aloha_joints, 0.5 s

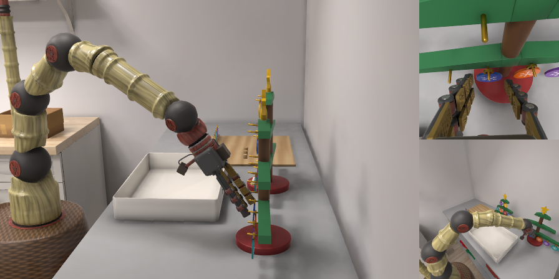R joints 42 10 31 76 24 33 -40, 632 -452 927, 53 -18 -83, -31 -95 0, 53. Torso joints 17. Base. Camera 351 -1554 1410, 17 95 -26, 98 -18 -3
[0.726, 0.172, 0.540, 1.329, 0.413, 0.583, -0.694, 0.40, 0.017, 0.000, 0.000, 0.000]

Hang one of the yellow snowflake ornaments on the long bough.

[0.725, -0.031, 0.554, 1.496, 0.398, 0.603, -0.676, 0.43, 0.017, 0.000, 0.000, 0.000]
